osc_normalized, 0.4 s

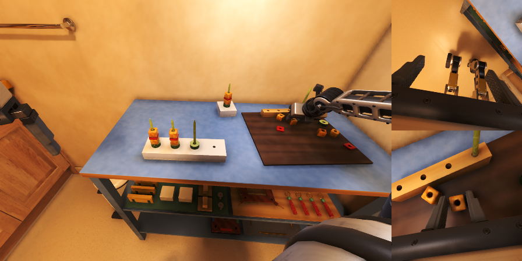R 413 -671 854, 50 -36 -79, -59 -81 0, 33. L 397 169 1054, 0 0 -100, 0 -100 0, 110. Camera 116 -38 1255, 68 -34 -65, -44 -90 0

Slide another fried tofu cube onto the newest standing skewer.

[0.000, -0.002, -0.026, 0.002, 0.007, 0.016, 0.39, 0.000, 0.000, 0.000, 0.000, 0.000, 0.000, -1.00]
